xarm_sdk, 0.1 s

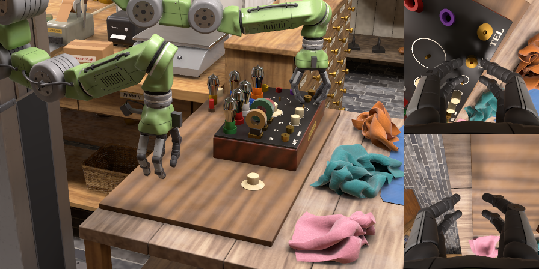R 472 -269 151, 0 0 -100, 0 100 0, 40, tips 18 -28 146, 18 28 146, -18 28 146, -18 -28 146. L 664 352 107, 2 -7 -100, 93 36 0, 31, tips 18 23 146, 18 -24 147, -18 -23 147, -18 24 147. Base. Camera 1027 -1399 821, -34 84 -43, 93 37 0
right.set_servo_cartesian([472.2, -269.4, 151.0, -180.0, -0.1, 180.0])
right.set_gripper_position(268)
right.move_thumb(18.4, -27.9, 146.2)
right.move_index(18.4, 27.9, 146.5)
right.move_middle(-18.4, 28.2, 146.3)
right.move_ring(-18.4, -28.2, 146.4)
left.set_servo_cartesian([663.8, 352.1, 106.7, -179.8, 4.1, 111.3])
left.set_gripper_position(209)
left.move_thumb(18.1, 23.4, 146.4)
left.move_index(18.4, -23.7, 146.7)
left.move_middle(-18.4, -23.3, 147.0)
left.move_ring(-18.4, 23.6, 146.6)
base.move(0.0, 0.0, 0.0)

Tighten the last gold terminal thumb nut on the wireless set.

right.set_servo_cartesian([472.1, -269.3, 151.0, -180.0, -0.1, 180.0])
right.set_gripper_position(270)
right.move_thumb(18.4, -28.1, 146.3)
right.move_index(18.4, 28.2, 146.5)
right.move_middle(-18.4, 28.5, 146.5)
right.move_ring(-18.4, -28.5, 146.5)
left.set_servo_cartesian([670.4, 357.5, 107.1, -179.8, 4.1, 139.7])
left.move_thumb(18.4, 23.8, 146.3)
left.move_index(18.4, -23.4, 146.7)
left.move_middle(-18.4, -23.5, 147.0)
left.move_ring(-18.4, 22.9, 146.7)
base.move(-0.1, 0.0, 0.0)
